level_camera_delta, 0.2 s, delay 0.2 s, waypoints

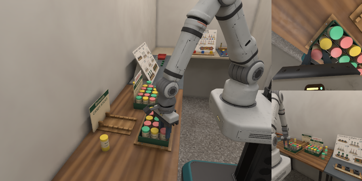R 110 500 562, 0 100 0, -49 0 87, 35. Base. Camera 569, -2 45 89, 100 4 0

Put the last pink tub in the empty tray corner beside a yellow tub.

R500506500501500500515 B500500500
